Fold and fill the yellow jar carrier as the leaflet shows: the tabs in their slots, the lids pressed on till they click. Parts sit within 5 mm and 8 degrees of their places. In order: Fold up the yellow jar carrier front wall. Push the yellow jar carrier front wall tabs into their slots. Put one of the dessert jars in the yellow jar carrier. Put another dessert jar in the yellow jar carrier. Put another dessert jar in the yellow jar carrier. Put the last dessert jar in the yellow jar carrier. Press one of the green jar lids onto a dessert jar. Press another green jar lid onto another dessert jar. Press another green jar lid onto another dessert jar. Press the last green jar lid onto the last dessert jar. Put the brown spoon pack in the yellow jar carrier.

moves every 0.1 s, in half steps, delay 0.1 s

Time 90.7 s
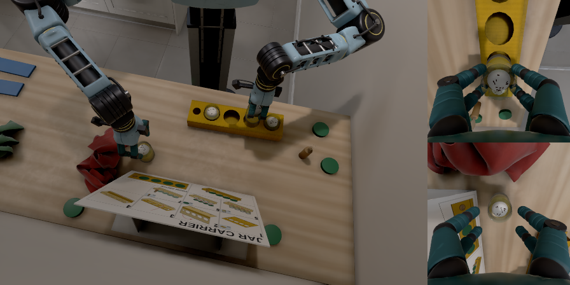C567 R454667319500600500517500599057t518463631i519537631m481537631r481463631e408599379 L546666350500600500517500599037t519527630i519473631m481474631r481527631e613619387

hold
hold
R503498503 L502498501
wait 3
R503516503 L501510502
R503534505 L500522500
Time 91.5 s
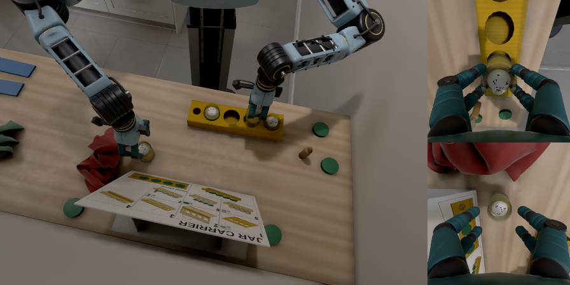C567 R454667319500600500517500599057t518463631i519537631m481537631r481463631e408599379 L547666350500600500517500599037t519527630i519473631m481474631r481527631e613619387

R503556505 L499532502
R503564503 L499534502
R503562503 L499542502
R501550504 L501550502
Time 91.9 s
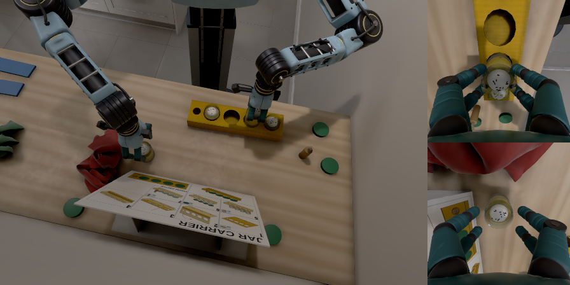C567 R455675319500600500517500599057t518463631i519537631m481537631r481463631e409602378 L546671350500600500516500599037t519527630i519473631m481474631r481527631e613621388

R501530502 L501554502
L501548504
R501502502 L501530504
L501514504
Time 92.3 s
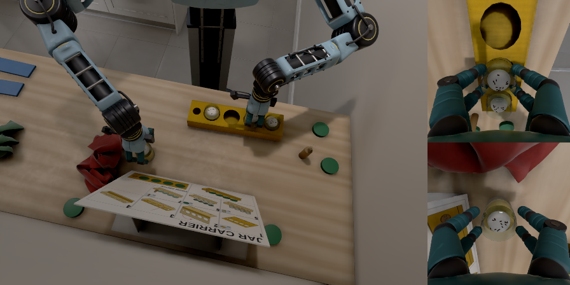C567 R455682319500600500517500599057t518463631i519537631m481537631r481463631e411605378 L546680350500600500517500599037t519527630i519473631m481474631r481527631e612623389

Li501530487m501529488r501471488
Li501530487m501529488r501471488
Li501530487m501529488r501471488
Li501530487m501529488r501471488
Rt500512500i500488500m500488500r500512500 L501500502t499491498i501516496m501515496r501485496
Lt500499500i500500501m500499500r500500501
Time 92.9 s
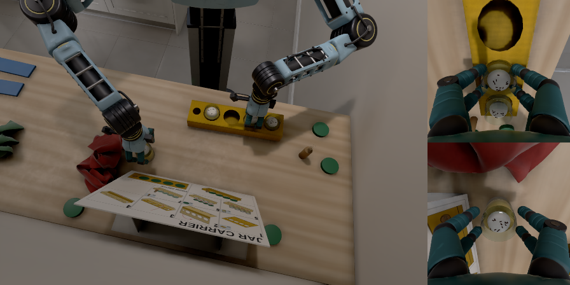C567 R455682319500600500517500599057t518463631i519537631m481537631r481463631e411605378 L546682350500600500517500599037t519527630i519474631m481474631r481527631e612624390

Rt500512500i500488500m500488500r500512500 Lt500502500i500498500m500498500r500502500
Rt500504499i500495499m500496499r500504499 Lt500504500i500497500m500497500r500504500
Rt500511496i500483495m500485496r500514496 Lt500511500i500490499m500490500r500511500
Rt500516494i500476492m500477492r500521493 L501500502t500512500i500489499m500488500r500513500
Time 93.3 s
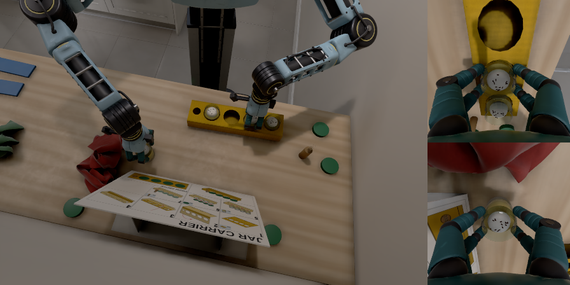C567 R455682319500600500517500599041t519472632i519529632m481529631r481472631e411605378 L546682350500600500517500599043t519529630i519470631m481471631r481528631e612624389

Rm500478493 Lt500507501i500492500m500492500r500513500
Li500497500r500511500
Rt500514496 Lt499500500
Lt499500500r500499500
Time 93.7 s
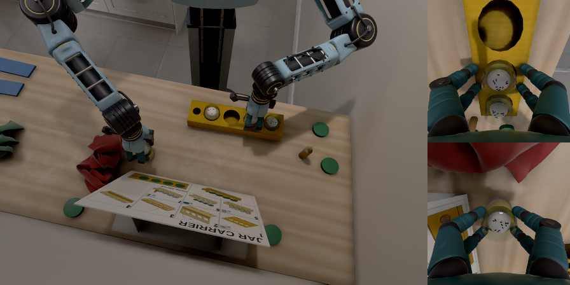C567 R455682319500600500517500599038t519474630i519528631m481527631r481474630e411605378 L546682350500600500517500599062t519539631i519461631m481461631r481542631e612624389

R501486502 L501488502r500496500
R501466502 L501466502
R501436502 L508440498r500497500
R501406502e490460501 L520416490
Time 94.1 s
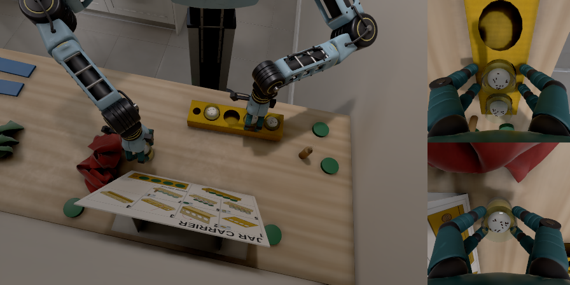C567 R455680319500600500517500599038t519474630i519528631m481527631r481474630e410604378 L546680350500600500517500599062t518539631i519461631m481461631r481541631e612624389

R508386506t499515496i500476492m500477493r500521494e490450501 L544416478500498500500
R524382512t499517495i500472490m500474491r500524492 L573432462500494500500
R548400524t499519494i500469488m500471489r500527490 L598458449500492500500
R578428537t500520493i500468487m500470488r500528489 L614480440500492500500
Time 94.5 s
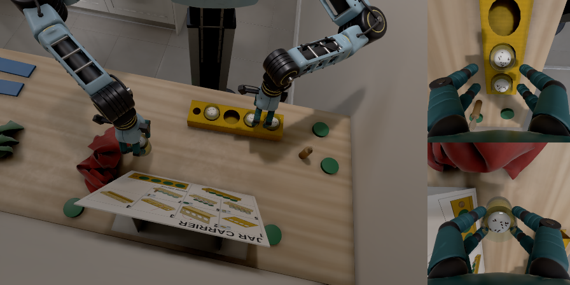C567 R456664320500600499517501599038t519474630i519528631m481527631r481474630e408597379 L552667346500600500515500599062t518539631i519461631m481461631r481539631e616618389

R602456547 L622492436500492500500
R616478554 L623498434500490500500
R621490559 L625498433500490500500
R624496560 L623498434499490498500
